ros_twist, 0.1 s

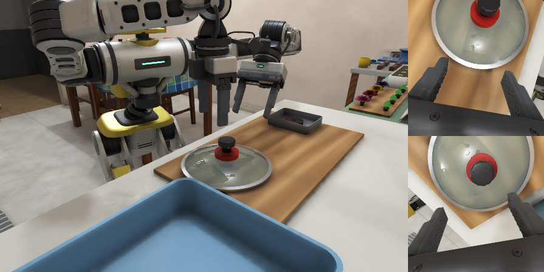R 475 -28 139, 0 0 -100, 99 -15 0, 80. L 444 108 109, 25 -52 -82, -91 -42 -1, 70. Base. Camera 931 -342 339, -77 49 -42, 54 84 -1

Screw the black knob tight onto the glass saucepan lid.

right_twist: {linear: {x: -0.096, y: -0.114, z: 0.040}, angular: {x: 0.01, y: -0.03, z: 0.09}}
right_gripper: {position: 0.080}
left_twist: {linear: {x: -0.031, y: 0.050, z: 0.061}, angular: {x: 0.00, y: 0.00, z: 0.00}}
left_gripper: {position: 0.070}
cmd_vel: {linear: {x: 0.000, y: 0.000}, angular: {z: 0.00}}
